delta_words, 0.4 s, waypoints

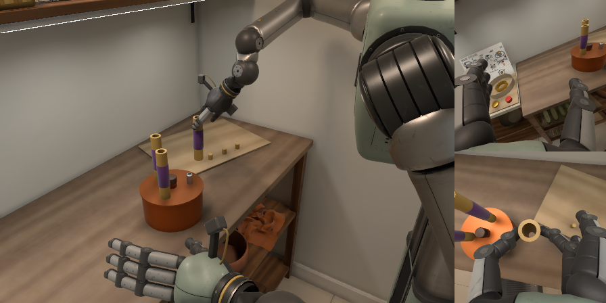R -86 474 1045, -59 77 22, 35 1 94, 25, tips 0 -23 144, 23 78 145, 0 20 146, -23 78 145. L -107 415 421, -74 16 66, 66 39 64, 126, tips 0 76 145, 23 -74 147, 0 -74 147, -23 -74 147. Base. Camera 722, 0 48 88, 100 -1 0

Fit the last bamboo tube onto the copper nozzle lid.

R left 15 up 31 near 93 ccw 10 close 15t500507498i500500500m500489496r500500500 L right 0 B500500500
